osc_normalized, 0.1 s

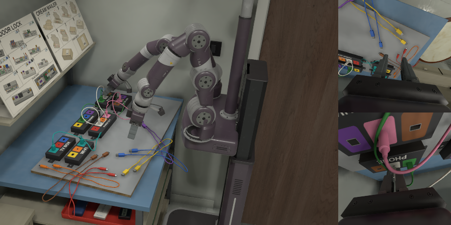R 638 -274 76, 63 -4 -78, 9 100 2, 11. L 330 263 203, 24 2 -97, -10 99 -1, 36. Base. Camera -19 1512 1074, 14 -85 -51, -98 -19 6

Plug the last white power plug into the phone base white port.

[-0.008, -0.001, -0.028, -0.002, 0.025, 0.003, 0.96, -0.004, 0.002, 0.001, 0.000, 0.000, 0.000, 0.22, 0.000, 0.000, 0.000]
